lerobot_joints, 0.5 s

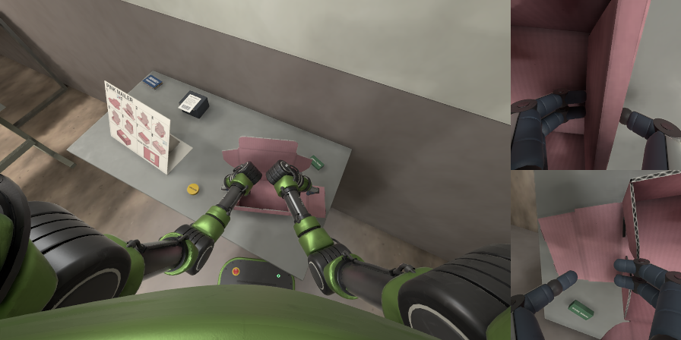R joints -25 6 77 -48 -103 -64, 464 -159 71, 6 -20 -98, 4 98 -20, 46, tips 0 -32 129, 12 31 131, -12 31 131. L joints -23 7 68 -36 -90 -63, 468 125 12, 4 -4 -100, 2 100 -3, 18, tips 0 16 127, 12 -19 129, -12 -19 130. Torso joints 784. Base. Camera 97 6 971, 46 4 -89, 9 -100 0
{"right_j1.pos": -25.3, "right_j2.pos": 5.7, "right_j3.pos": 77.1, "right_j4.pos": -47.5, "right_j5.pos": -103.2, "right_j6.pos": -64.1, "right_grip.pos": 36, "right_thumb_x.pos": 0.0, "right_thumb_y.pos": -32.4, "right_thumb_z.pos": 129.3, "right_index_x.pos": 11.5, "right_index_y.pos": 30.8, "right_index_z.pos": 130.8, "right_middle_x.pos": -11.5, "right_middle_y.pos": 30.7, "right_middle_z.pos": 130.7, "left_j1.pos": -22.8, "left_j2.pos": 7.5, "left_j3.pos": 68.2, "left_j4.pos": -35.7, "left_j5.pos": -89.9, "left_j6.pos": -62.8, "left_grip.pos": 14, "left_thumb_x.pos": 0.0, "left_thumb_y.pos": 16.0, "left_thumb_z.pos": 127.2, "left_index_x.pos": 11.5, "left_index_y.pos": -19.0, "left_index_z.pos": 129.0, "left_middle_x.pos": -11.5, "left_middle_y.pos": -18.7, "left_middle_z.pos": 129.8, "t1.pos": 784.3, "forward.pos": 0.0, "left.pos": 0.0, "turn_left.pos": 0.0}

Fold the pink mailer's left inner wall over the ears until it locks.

{"right_j1.pos": -25.6, "right_j2.pos": 5.4, "right_j3.pos": 76.3, "right_j4.pos": -48.2, "right_j5.pos": -102.8, "right_j6.pos": -63.4, "right_grip.pos": 37, "right_thumb_x.pos": 0.0, "right_thumb_y.pos": -32.4, "right_thumb_z.pos": 129.2, "right_index_x.pos": 11.5, "right_index_y.pos": 31.0, "right_index_z.pos": 131.0, "right_middle_x.pos": -11.5, "right_middle_y.pos": 30.7, "right_middle_z.pos": 130.8, "left_j1.pos": -17.5, "left_j2.pos": 5.2, "left_j3.pos": 71.9, "left_j4.pos": -28.6, "left_j5.pos": -85.1, "left_j6.pos": -68.3, "left_grip.pos": 0, "left_thumb_x.pos": 0.0, "left_thumb_y.pos": 5.1, "left_thumb_z.pos": 122.6, "left_index_x.pos": 11.5, "left_index_y.pos": -12.0, "left_index_z.pos": 127.0, "left_middle_x.pos": -11.5, "left_middle_y.pos": -7.8, "left_middle_z.pos": 125.5, "t1.pos": 784.0, "forward.pos": 0.1, "left.pos": 0.0, "turn_left.pos": 0.0}
